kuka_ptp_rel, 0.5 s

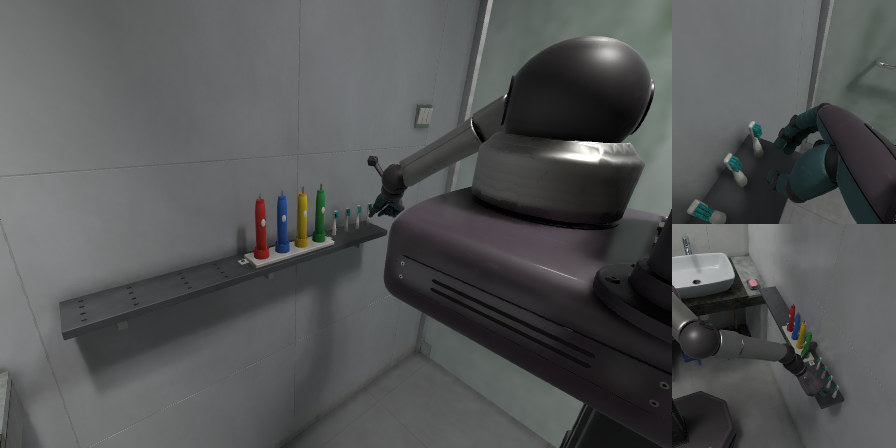R joints 70 88 52 80 32 -43 -25, 599 -408 68, 59 3 -81, 4 -100 0, 25, tips 15 26 124, 23 66 125, 7 67 125, -10 40 66, -22 39 59. Torso joints 928. Base. Camera -24 394 415, 66 -66 -37, -69 -72 6

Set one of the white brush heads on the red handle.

PTP_REL {A1 -2.22, A2 2.53, A3 -0.77, A4 -6.59, A5 0.35, A6 3.15, A7 -0.25}
GRIP(24.8)
SET_middle({middle_x -1.1, middle_y -0.1, middle_z 0.0})
